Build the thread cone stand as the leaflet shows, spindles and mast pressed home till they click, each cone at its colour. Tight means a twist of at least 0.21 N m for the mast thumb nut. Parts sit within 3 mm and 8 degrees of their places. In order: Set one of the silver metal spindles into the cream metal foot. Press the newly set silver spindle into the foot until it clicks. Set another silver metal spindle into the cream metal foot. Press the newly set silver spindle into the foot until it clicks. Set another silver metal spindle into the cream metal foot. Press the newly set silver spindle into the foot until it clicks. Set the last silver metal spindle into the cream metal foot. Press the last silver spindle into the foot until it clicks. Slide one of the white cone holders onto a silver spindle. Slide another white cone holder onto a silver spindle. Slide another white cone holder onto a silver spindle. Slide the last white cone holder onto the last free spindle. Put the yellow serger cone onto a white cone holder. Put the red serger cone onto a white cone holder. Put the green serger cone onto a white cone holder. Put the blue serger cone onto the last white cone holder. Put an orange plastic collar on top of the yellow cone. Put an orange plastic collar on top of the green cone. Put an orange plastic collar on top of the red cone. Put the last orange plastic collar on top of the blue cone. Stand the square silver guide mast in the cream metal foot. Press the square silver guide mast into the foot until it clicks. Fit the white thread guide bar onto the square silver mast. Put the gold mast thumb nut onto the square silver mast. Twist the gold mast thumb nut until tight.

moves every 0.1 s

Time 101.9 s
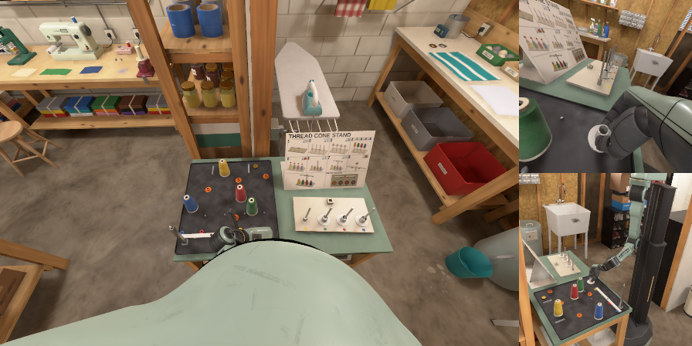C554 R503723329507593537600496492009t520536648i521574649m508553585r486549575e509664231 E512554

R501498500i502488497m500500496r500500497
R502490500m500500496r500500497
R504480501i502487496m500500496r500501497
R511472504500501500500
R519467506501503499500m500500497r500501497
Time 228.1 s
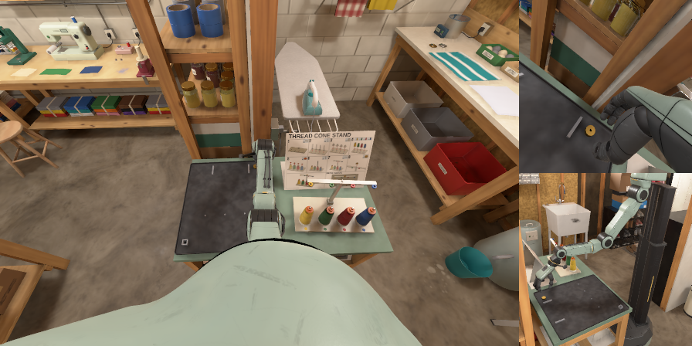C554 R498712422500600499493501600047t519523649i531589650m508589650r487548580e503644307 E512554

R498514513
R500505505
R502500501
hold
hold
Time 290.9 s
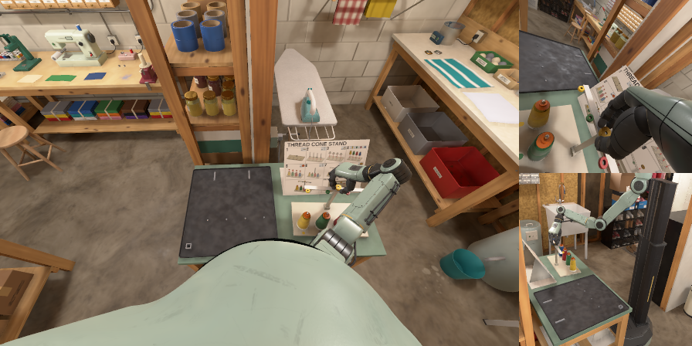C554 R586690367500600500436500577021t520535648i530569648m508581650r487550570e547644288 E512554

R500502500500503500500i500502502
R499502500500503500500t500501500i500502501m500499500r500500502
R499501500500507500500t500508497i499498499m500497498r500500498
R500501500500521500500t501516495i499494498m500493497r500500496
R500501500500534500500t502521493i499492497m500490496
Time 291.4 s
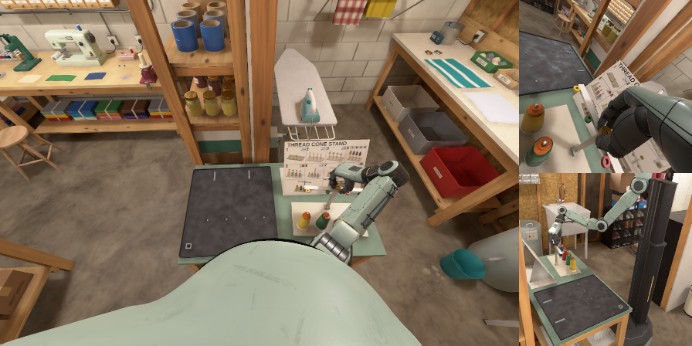C554 R586690367500600500446500584018t520538648i530571649m508579650r487548578e543648284 E512554

R499500500500538500500t502519494r500500496
R500500500501538499500t504518494m499488496r500500497
R501500500501538499500t506518494m499486495r500500497
R503500500500537499500t503515495m498484494r500501497
R505500499500535499500t501512496m498484494r500501497
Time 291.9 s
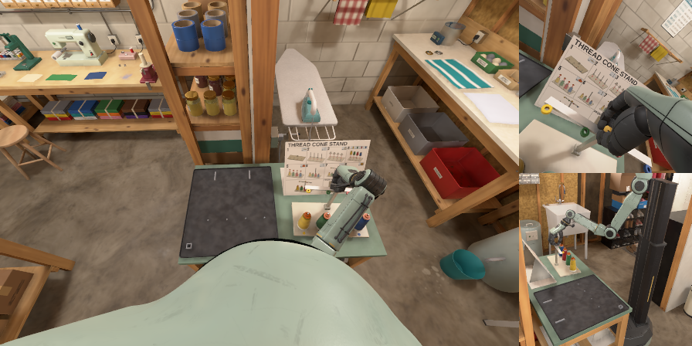C554 R585690367500600500513500599009t522545646i530565647m509581650r487549573e529657275 E512554

R505500498500534500500t498510497i499498500m498483494r500501497
R505500497500534499500i500499500r500501497
R506500496499534499500i500501500m499484494
R506501495499534499500t502512496i500503501m499481493r500501498
R506501495499535499500m499481493r500502499
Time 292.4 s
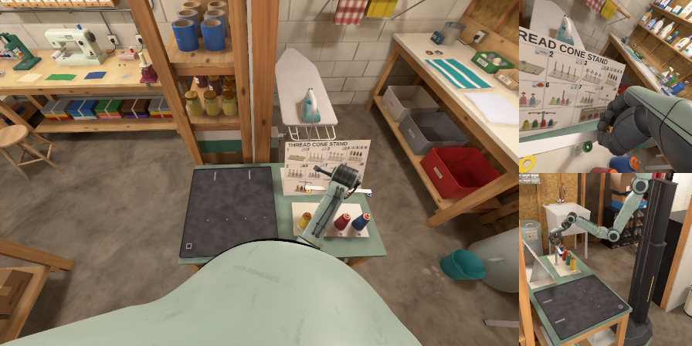C555 R585690367500600501574499568008t520545647i529561646m509584651r487550568e522659273 E512554

R506501494499535500500m499483494
R506501492499535500500i501506503
R506502491498537500500i501508503
R505503491498540501500t501513495i501507502m498484494
R504503492498536501500i501508503
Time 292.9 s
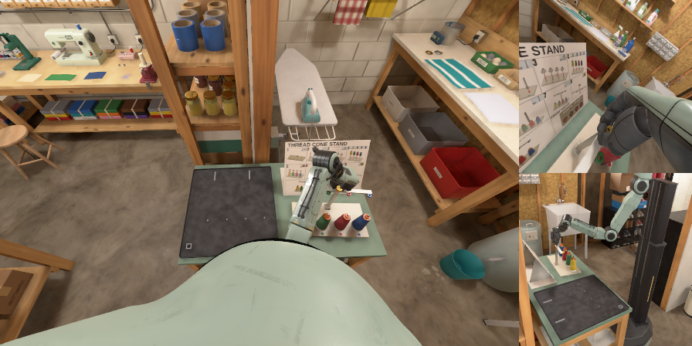C555 R586689368501600503600499508005t519546646i528555643m510585651r487552568e521655284 E512554

R504504492497521501500
R503504491497508501500i501510505
hold
hold
hold
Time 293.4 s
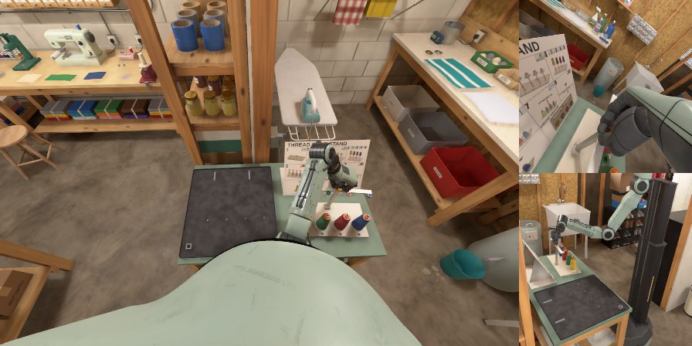C555 R585689368501600502599499490006t517545646i528554642m510585651r487552568e521653289 E512554

hold
R503504491t503509497i501507503m499489497
Rt501502500i500502501m500497500
R502502490t500499500i500501500m500501500
hold
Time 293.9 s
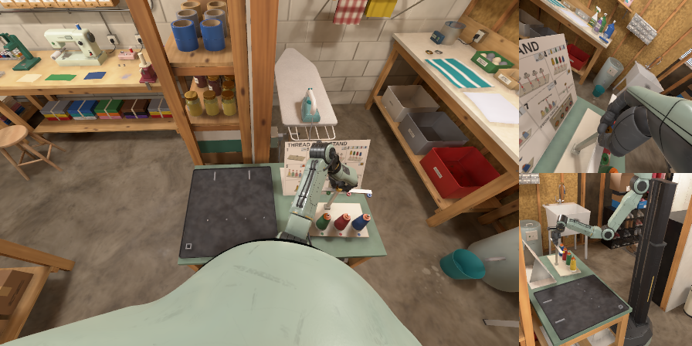C555 R586689368501600501599499490007t517543647i528553642m510586652r487552568e521653289 E512554

R502502492i500502501m500501500
R502500492t501500500i500503502m500501500
R501493492t501498500i501507502m500504500
R502486492499499501500t502490501i501517505m499506499r500498504
R501481492499494500500t502486502i502528507m499507499r500497507
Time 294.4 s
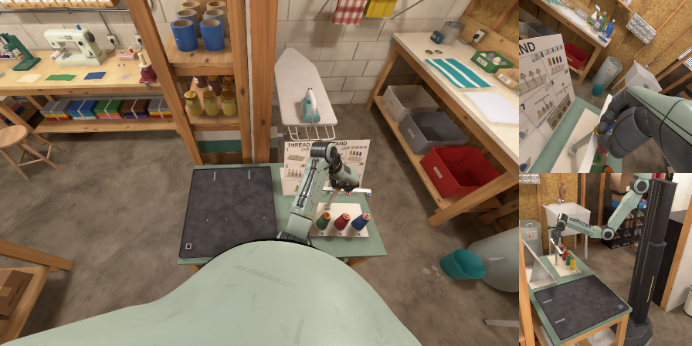C555 R586686367500600501599500489018t517539647i528561644m510590651r487552569e521653289 E512554

R499481495499488500500t502484501i502528506m499508499r500497508
R497485497499485500500t501485500i502522503m499509499r500499506
R495489498500484500500t501488500i501514501r500499505
R495492495500484500500r500500503
R495493492500484500500i500504500m500499500r500500502
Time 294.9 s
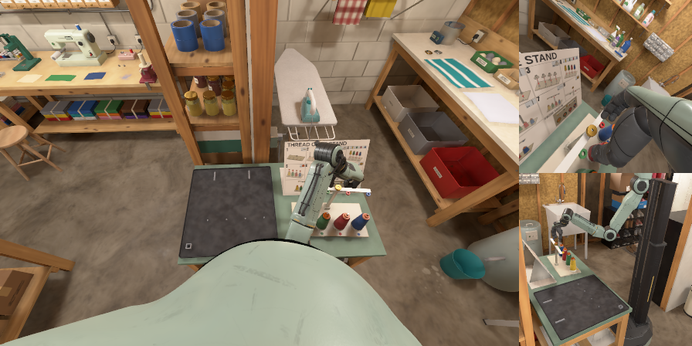C554 R584679365501600500599499514060t519518648i531593650m508601650r487548578e520656283 E512554

R496494491500485500500
R495495490500485501500m500497500
R492496490500484501500
R492496489500485500500m500497500
R495498492500492500500m500497500
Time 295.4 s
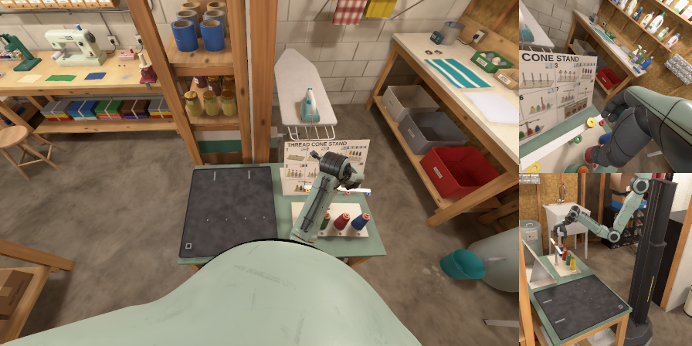C554 R581676360500600500590500543062t520516648i531595650m508599650r487549579e518659275 E512554

R498499497500498500500
R500500500
hold
hold
hold
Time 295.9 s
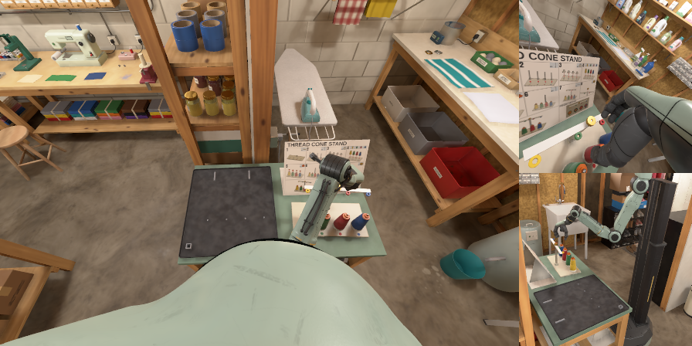C554 R580675358501600500588499547061t520516648i531595650m508596650r487549579e518660274 E512554

hold
hold
hold
hold
hold
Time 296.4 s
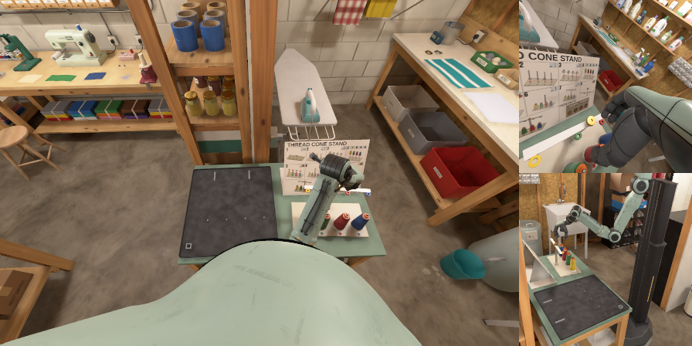C554 R580675358501600500588499547061t520516648i531595650m508596650r487549579e518660274 E512554

hold
hold
hold
hold
hold
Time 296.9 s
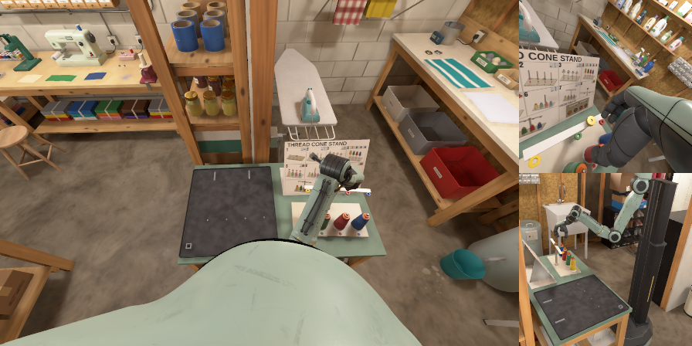C554 R580675358501600500588499547061t520516648i531595650m508596650r487549579e518660274 E512554

done
